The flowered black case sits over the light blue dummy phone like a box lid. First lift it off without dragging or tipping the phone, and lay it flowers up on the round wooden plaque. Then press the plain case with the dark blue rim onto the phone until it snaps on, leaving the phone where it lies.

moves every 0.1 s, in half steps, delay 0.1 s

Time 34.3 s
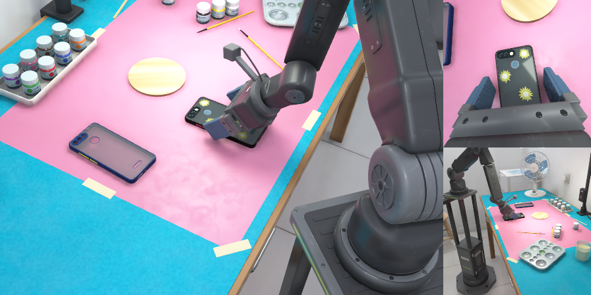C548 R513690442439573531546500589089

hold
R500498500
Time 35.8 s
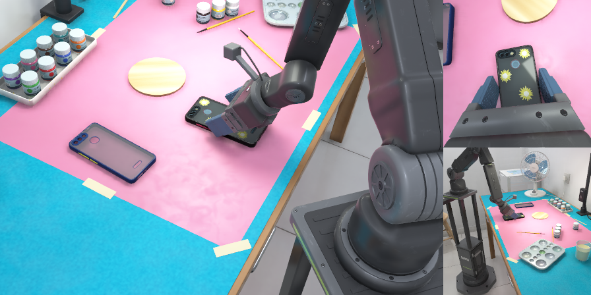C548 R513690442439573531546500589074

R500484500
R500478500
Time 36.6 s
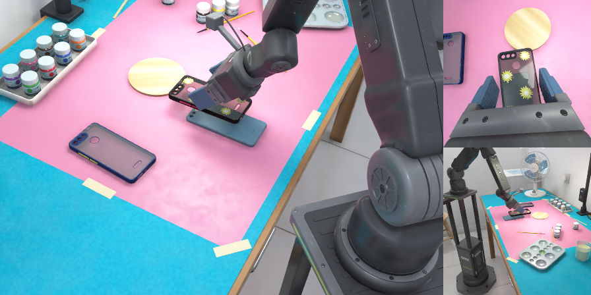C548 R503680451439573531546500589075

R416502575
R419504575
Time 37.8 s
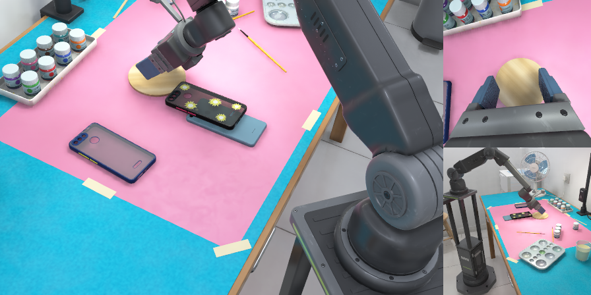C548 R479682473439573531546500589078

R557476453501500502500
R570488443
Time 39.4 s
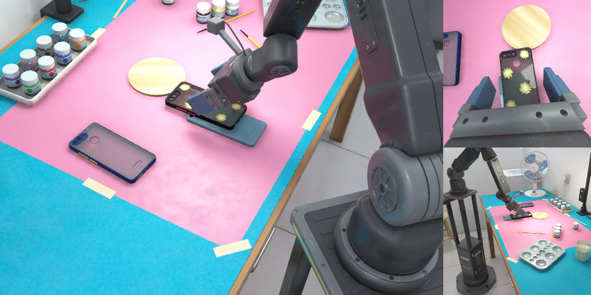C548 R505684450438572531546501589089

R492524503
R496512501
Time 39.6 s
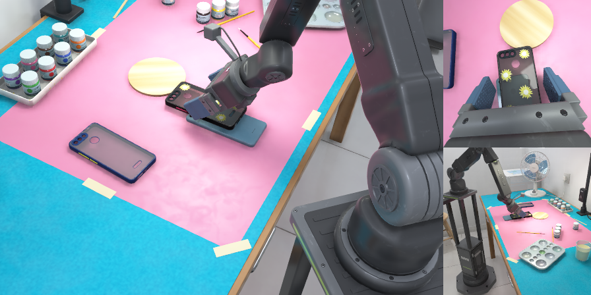C548 R504687451438572531547502588089

hold
R500500500
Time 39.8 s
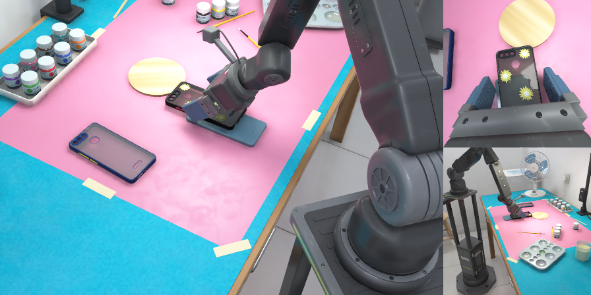C548 R503688451438572531547502588089

R500500500500500500480
hold
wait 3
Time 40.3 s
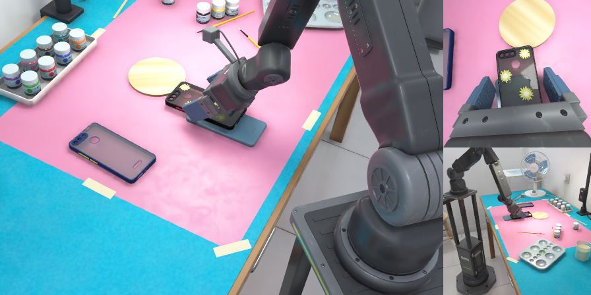C548 R503688451438572531547502588088

hold
hold
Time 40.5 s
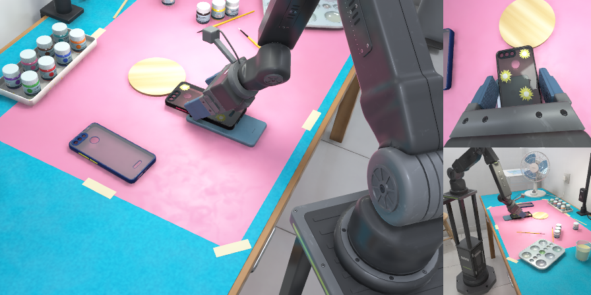C548 R503688451438572531547502588074

hold
R501500502500500500494
hold
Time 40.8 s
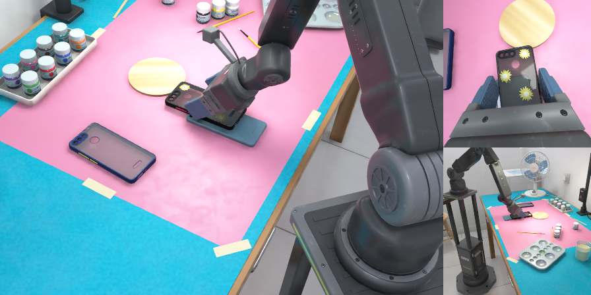C548 R503688451438572531547502588074

R500500500
hold
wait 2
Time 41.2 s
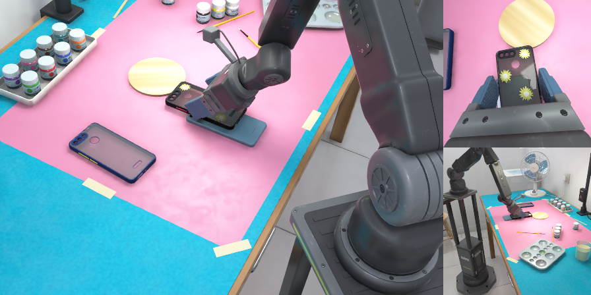C548 R503688451438572531547502588074

hold
R500492500
R500484500
R500478500
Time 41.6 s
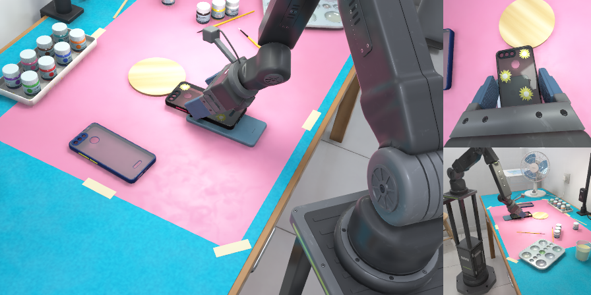C548 R503688451438572531547502588074

R497474502
R480466517
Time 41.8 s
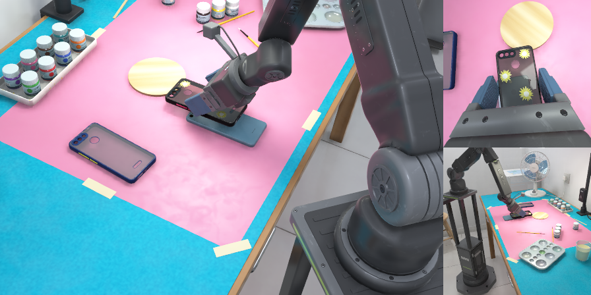C548 R503685451438572531547502588074

R460462537
R439476555502500499500
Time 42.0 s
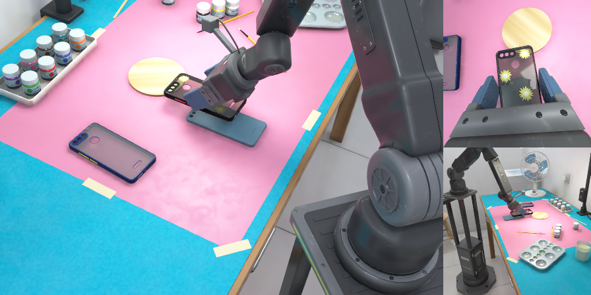C548 R501682452438572531547502588074

R424494566503500500500
R420506570503500500500
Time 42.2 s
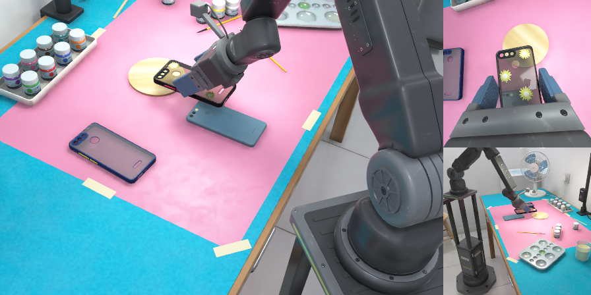C548 R495679458438572531547501589074

R424514569
R442526553503502500500
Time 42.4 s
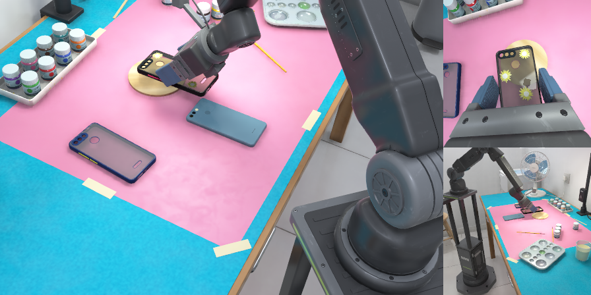C548 R487679466438572532546501589074

R464532532
R484522515
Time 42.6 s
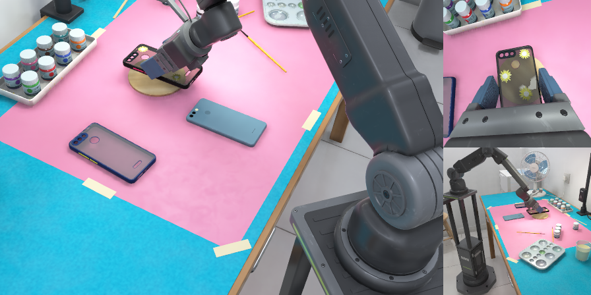C548 R480682472438572532547500588074

R496508505502500499500
R500502500
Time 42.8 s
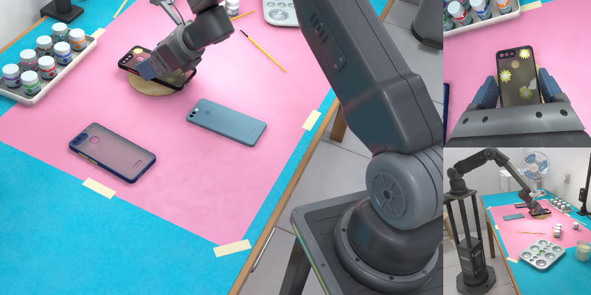C548 R477684473438571533547500588074

hold
R500502500
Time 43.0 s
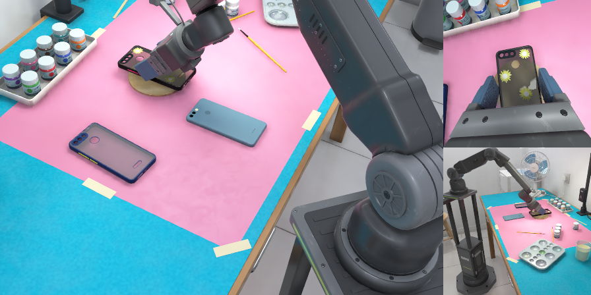C548 R477684474439572533547499588074

R501512502
R501520502
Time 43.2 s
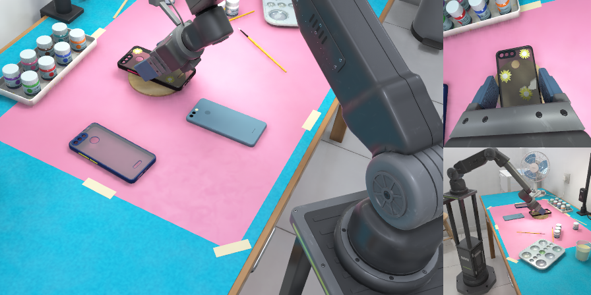C548 R477685474439572533547499588074

R502520499
R500514500500500500515
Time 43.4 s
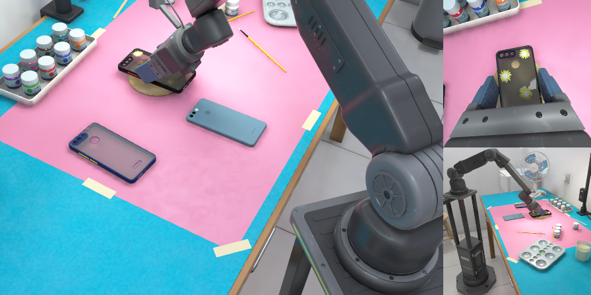C548 R478687474439572533547499588074

hold
hold
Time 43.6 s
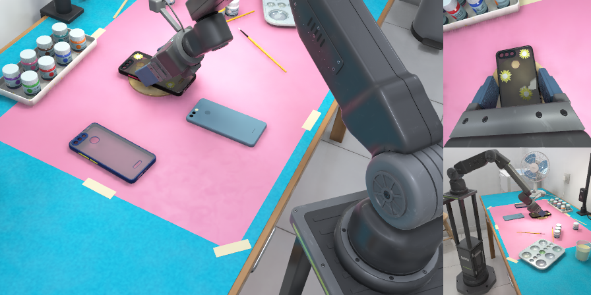C548 R478688474439572533547499588074

hold
hold
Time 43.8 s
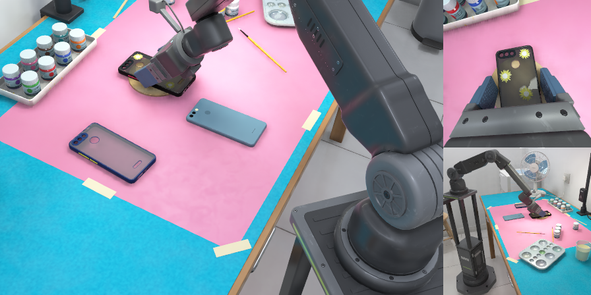C548 R478689474439572533547499588083

hold
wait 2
R499474496
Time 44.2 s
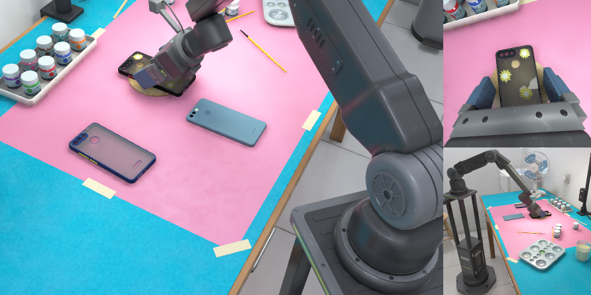C548 R478689474439572533547499588089

R496450488
R490446460499502498500
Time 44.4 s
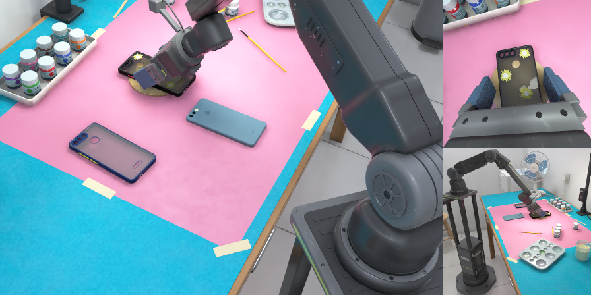C548 R478687473439572533547499588089

R482460429498502497500
R478476409496504495500
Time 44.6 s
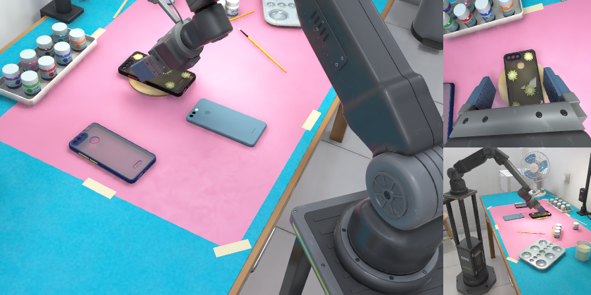C548 R477681470439572533547499588089

R476492401496504495500
R475500399496504495500
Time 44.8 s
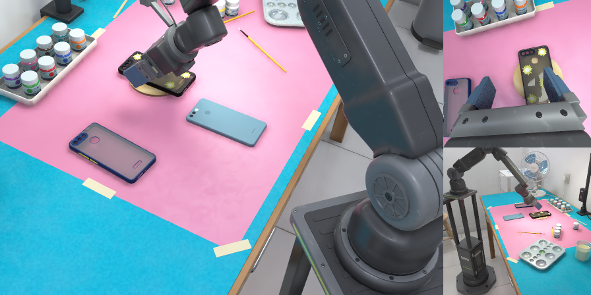C548 R474678460441573533549499587089

R475502399496506495500
R476500403496506495500
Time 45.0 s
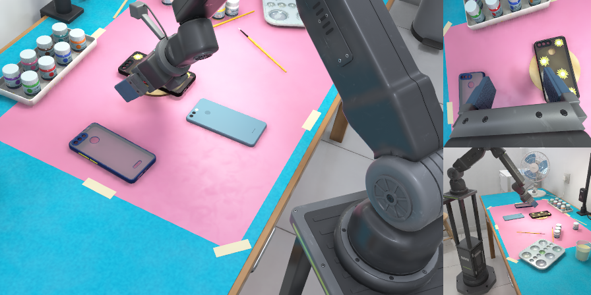C548 R472678449443575534550500587089

R478502407496504495500
R479504411496502495500
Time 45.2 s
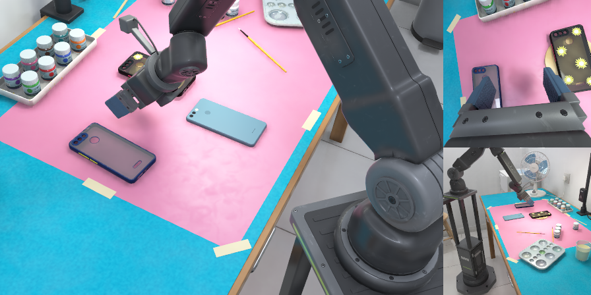C548 R469678439445576534552500585089

R479506418498502497500
R483514433496502498500
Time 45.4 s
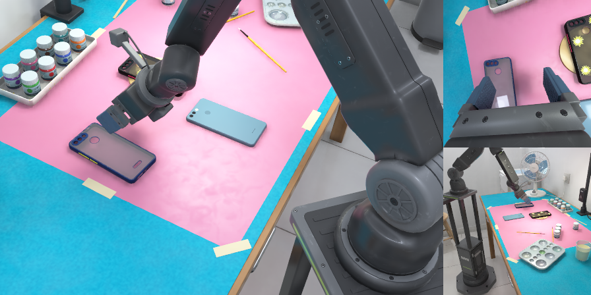C548 R467678429447578534553499585089

R489520451497502500500
R494516472
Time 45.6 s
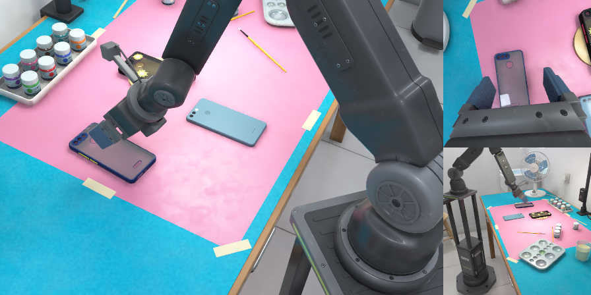C548 R465679421448579533554500584089

R497506490500500500500
hold
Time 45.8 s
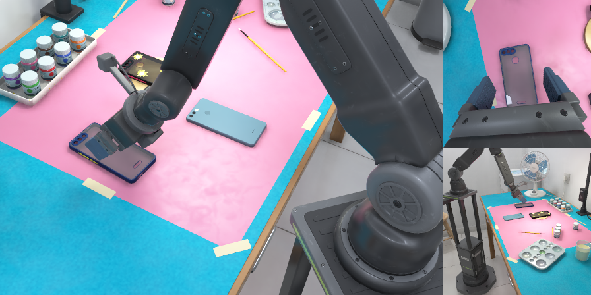C548 R464681418449579533554500584089

hold
R494512505
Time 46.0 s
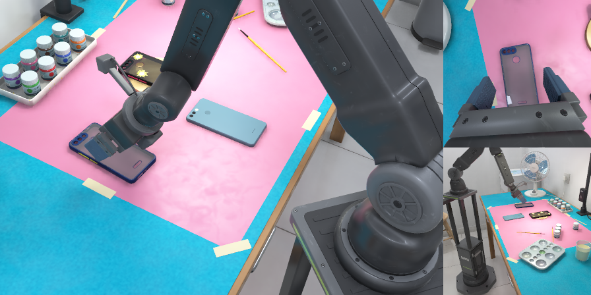C548 R464681418449579533555500584089

R489526508
R488534507
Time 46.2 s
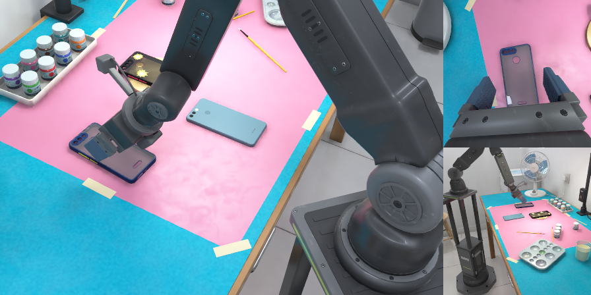C548 R464682418449579533554500584089

R488534507
R491528504
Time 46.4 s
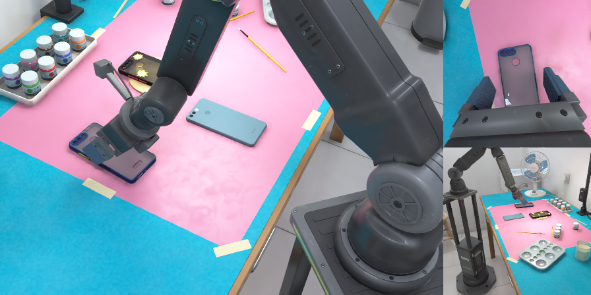C548 R462686419449579533554500584089

R495520504
R498510501
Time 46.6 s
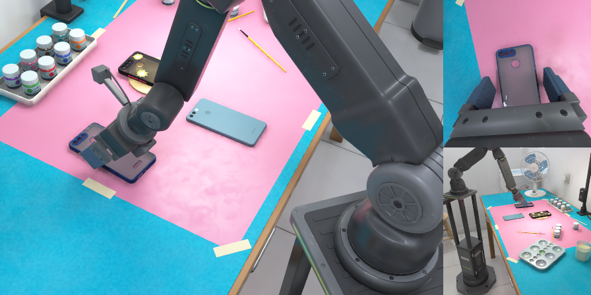C548 R461689420449579533554500584089

R498504501
hold
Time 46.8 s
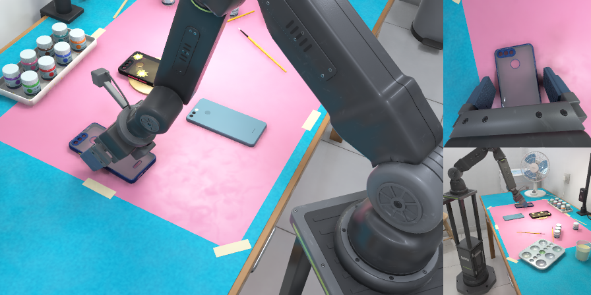C548 R461690420449579533554500584089

R500500500500500500471
hold
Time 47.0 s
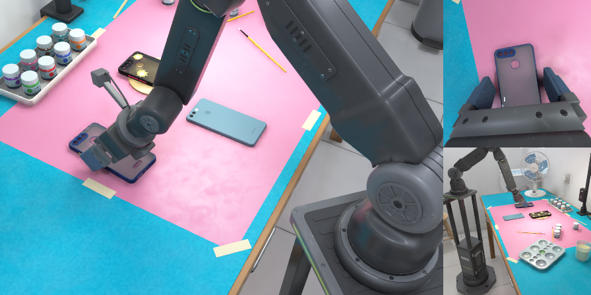C548 R461691420449579533554500584089

hold
hold
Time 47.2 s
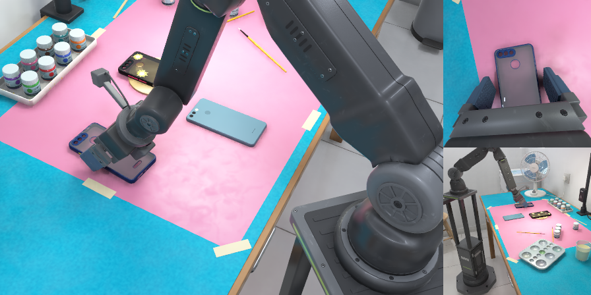C548 R461690420449579533554500584087

hold
hold
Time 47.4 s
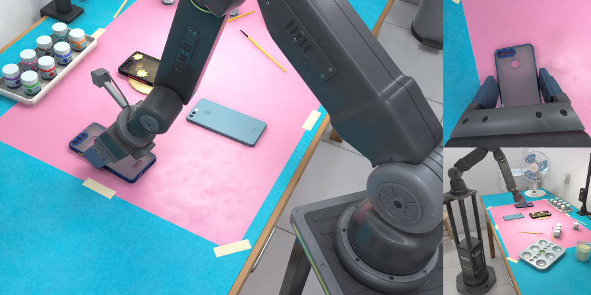C548 R461690420449579533554500584074

hold
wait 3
R504476502
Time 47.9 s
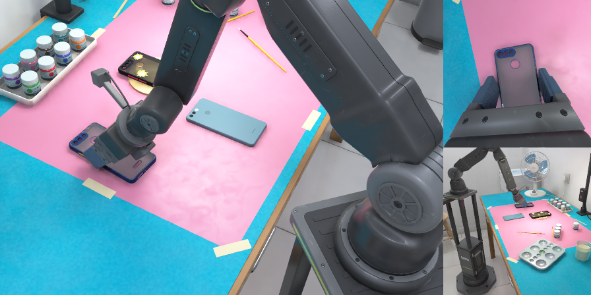C548 R461690420449579533554500584073

R515452506
R540448517500498500500
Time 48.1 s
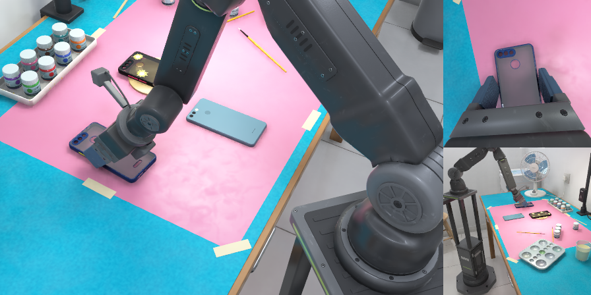C548 R461689420448579533554500584073

R567460527500496500500
R586478536500494500500
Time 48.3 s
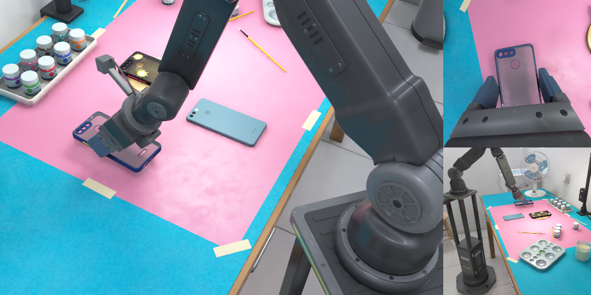C548 R465683422448579533554500584073

R591494539500494500500
R593500541500496500500
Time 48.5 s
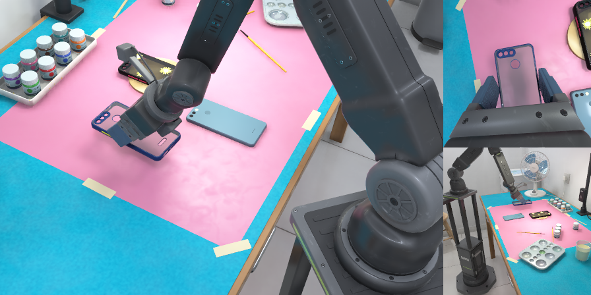C548 R474680425447579532552500585073

R594502540499496498500
R594500540499494498500
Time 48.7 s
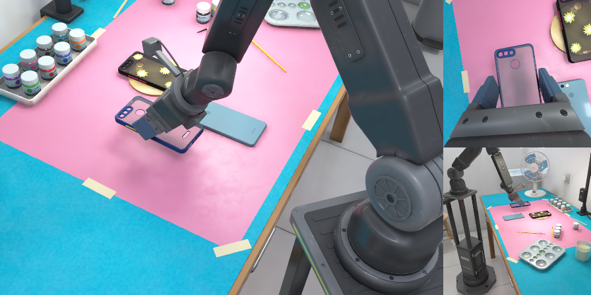C548 R484680430447579531550500586073

R591502539500494500500
R589508539502494499500
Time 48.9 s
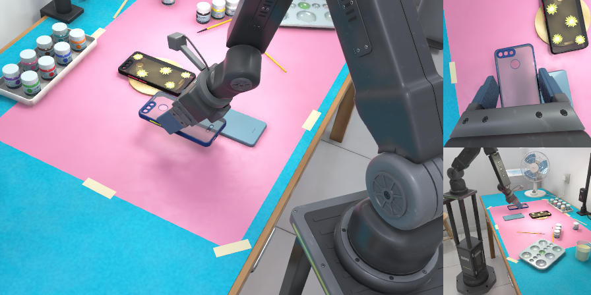C548 R494680434446579529548501588073

R582516537
R559524526500498500500
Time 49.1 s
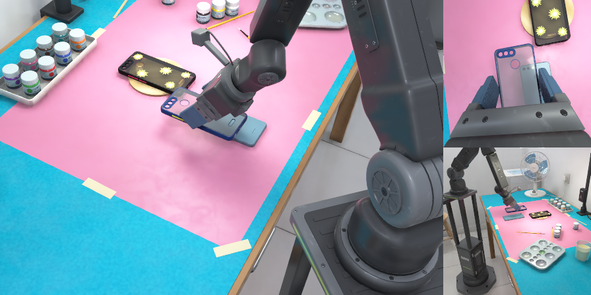C548 R504681438445579528546500589073

R534530515
R515520506
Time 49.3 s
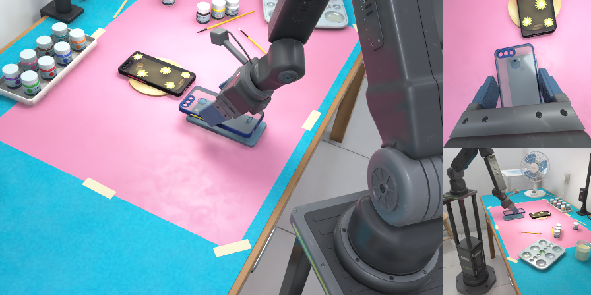C548 R511683441445579528545500589073

R504508502
hold
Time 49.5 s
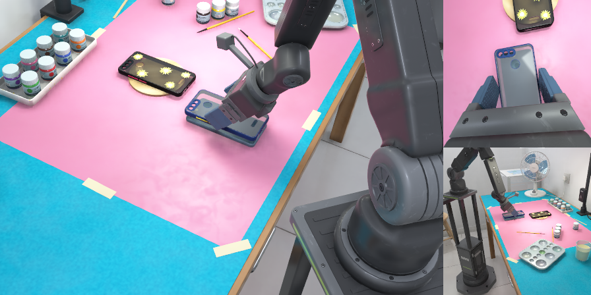C548 R513686442445579528545500589073

R500500500
hold
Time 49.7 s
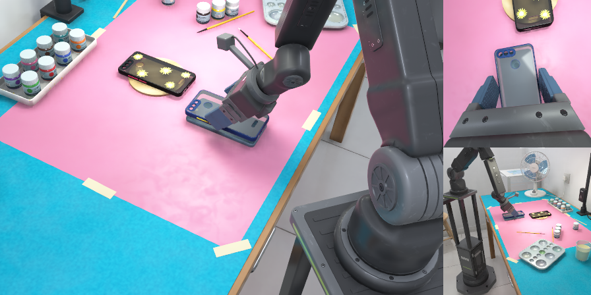C548 R513686442445579528545500589073

R500506500
R500512500
R500516500
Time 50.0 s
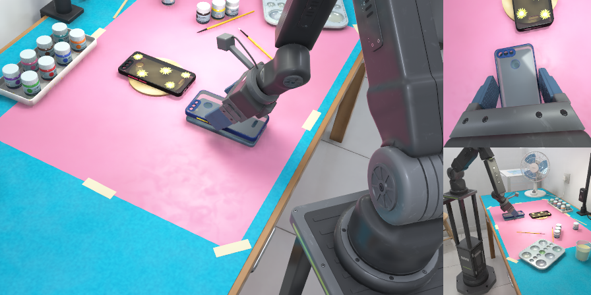C548 R513686442445579528545500589073

R500514500
R500514500
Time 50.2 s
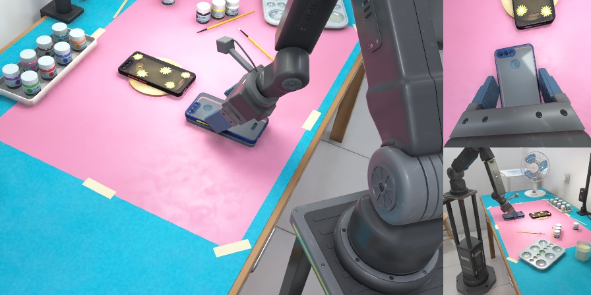C548 R513688442445579528545500589073

R500516500
R501514502
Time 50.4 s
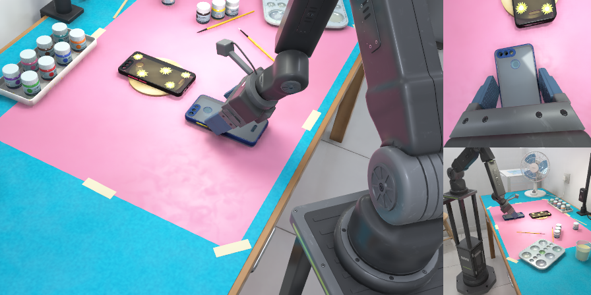C548 R513689442445579528545500589073

R500514500
R500520500
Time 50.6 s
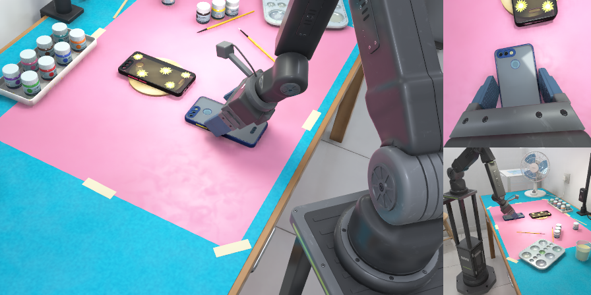C548 R513690442445579528545500589073

R500524500
hold
hold
